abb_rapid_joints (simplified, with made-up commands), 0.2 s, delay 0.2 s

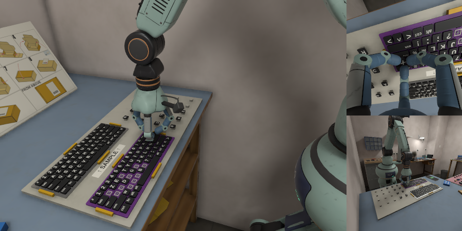R joints -1 29 111 -1 30 -43, 439 8 31, 1 0 -100, 70 71 0, 13, tips 0 -16 132, 12 6 133, -12 7 133. Torso joints 249. Base. Camera 180 513 435, 31 -80 -52, -94 -35 -2
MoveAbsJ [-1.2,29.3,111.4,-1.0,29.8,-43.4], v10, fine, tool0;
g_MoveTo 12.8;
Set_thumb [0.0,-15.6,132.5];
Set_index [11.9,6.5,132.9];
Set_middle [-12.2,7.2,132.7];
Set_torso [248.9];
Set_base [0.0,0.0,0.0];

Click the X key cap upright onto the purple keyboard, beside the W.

MoveAbsJ [-15.6,29.8,111.1,-5.1,30.1,-56.4], v400, fine, tool0;
g_MoveTo 0.0;
Set_thumb [0.0,-12.5,130.7];
Set_index [5.7,3.4,129.1];
Set_middle [-6.3,3.9,128.9];
